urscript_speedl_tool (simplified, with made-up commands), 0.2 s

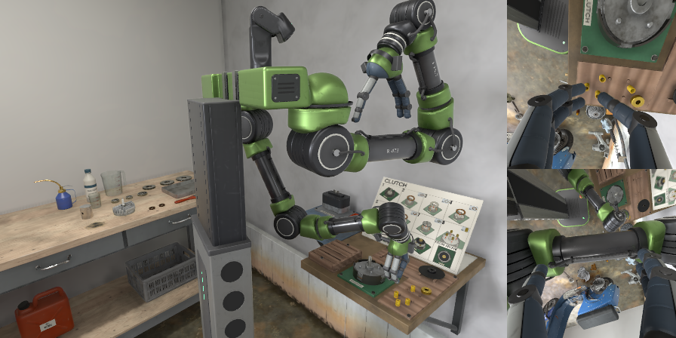R 312 89 782, 0 100 0, 93 0 36, 126, tips 0 -75 146, 12 74 147, -12 74 147. L 448 632 898, -2 100 -1, 80 2 60, 17, tips 0 18 145, 12 -17 146, -12 -16 147. Base. Camera 1576, -1 27 96, 100 4 0

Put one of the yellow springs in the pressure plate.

right: speedl(in_tool([0.000, 0.000, 0.000, 0.00, 0.00, 0.00]), a=5)
right: rq_move(0)
right: set_thumb([0.000, 0.000, 0.000])
right: set_index([0.000, 0.000, 0.000])
right: set_middle([0.000, 0.000, 0.000])
left: speedl(in_tool([-0.040, -0.014, 0.126, 0.00, 0.00, 0.00]), a=5)
left: rq_move(240)
left: set_thumb([0.000, -0.012, -0.002])
left: set_index([0.000, 0.011, -0.006])
left: set_middle([0.000, 0.010, -0.002])
set_base([0.000, 0.000, 0.00])
